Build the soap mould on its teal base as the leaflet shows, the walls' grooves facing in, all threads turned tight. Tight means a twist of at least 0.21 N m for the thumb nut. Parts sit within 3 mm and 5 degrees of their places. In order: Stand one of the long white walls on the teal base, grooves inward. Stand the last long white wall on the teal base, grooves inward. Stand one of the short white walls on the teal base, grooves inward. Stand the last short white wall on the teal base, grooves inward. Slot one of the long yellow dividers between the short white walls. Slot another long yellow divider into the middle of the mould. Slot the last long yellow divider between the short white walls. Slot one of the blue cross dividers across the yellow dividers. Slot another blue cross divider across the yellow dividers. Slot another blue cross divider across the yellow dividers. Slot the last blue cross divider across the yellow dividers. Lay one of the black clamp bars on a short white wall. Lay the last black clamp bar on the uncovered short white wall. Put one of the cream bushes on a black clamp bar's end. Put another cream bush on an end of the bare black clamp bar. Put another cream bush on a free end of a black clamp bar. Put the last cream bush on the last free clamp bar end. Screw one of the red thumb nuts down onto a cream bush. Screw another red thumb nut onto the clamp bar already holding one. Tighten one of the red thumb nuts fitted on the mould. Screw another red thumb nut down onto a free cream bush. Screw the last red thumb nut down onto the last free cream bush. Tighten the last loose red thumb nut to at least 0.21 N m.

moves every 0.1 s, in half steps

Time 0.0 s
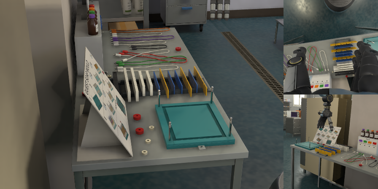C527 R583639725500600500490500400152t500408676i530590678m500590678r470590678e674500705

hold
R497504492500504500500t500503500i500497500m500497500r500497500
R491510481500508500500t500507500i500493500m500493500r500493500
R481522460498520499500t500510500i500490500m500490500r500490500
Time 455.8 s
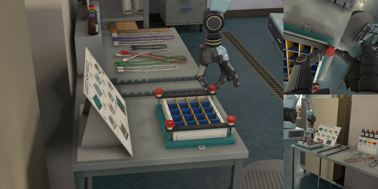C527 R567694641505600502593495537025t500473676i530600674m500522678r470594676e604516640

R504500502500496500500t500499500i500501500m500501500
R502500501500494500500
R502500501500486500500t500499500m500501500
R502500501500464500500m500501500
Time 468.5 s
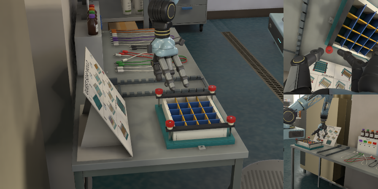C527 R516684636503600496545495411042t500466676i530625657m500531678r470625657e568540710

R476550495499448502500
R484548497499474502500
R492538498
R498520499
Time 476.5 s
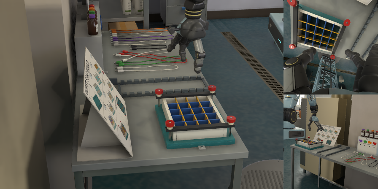C527 R544661624498600501464499593097t500439676i530623658m500559678r470624658e613504657

R594500469t500488500m500511500
R574500473499500497500t500488500m500511500
R550500483m500511500
R531500490t500489500m500512500
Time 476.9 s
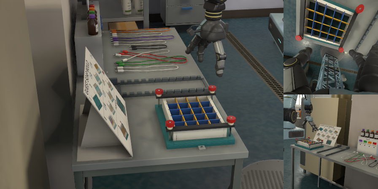C527 R560661618499600501465499594123t500426676i530623658m500573678r470625657e622501657

R515500496498502499500t500488500m500512500
Rt500485500m500511500
Rt500488500m500509500
Rm500506500
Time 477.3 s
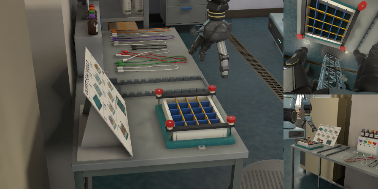C527 R562661618499600500466500594152t500411676i530623658m500588678r470625657e623501657

hold
Rt500499500
Rt500499500
hold
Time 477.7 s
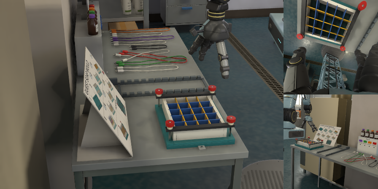C527 R562661618499600500466500594152t500407676i530623658m500591678r470625657e623501657

hold
hold
hold
hold
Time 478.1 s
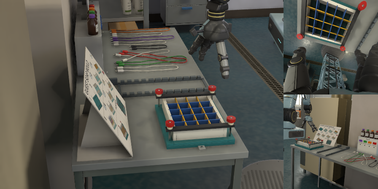C527 R562661618499600500466500594152t500407676i530623658m500591678r470625657e622501657

hold
hold
hold
hold
R500500500
done
